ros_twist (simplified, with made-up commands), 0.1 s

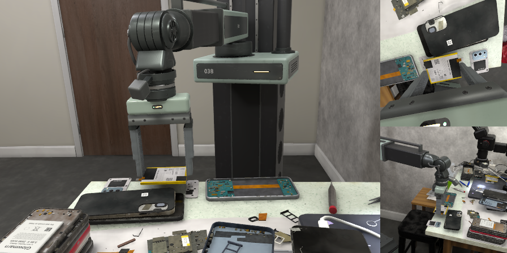R 774 89 42, 0 0 -100, 38 -93 -1, 84. Camera 1273 392 303, -86 -42 -29, -42 91 -5

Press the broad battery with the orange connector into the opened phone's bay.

twist: {linear: {x: -0.058, y: 0.197, z: -0.001}, angular: {x: 0.00, y: 0.00, z: 0.00}}
gripper: {position: 0.077}
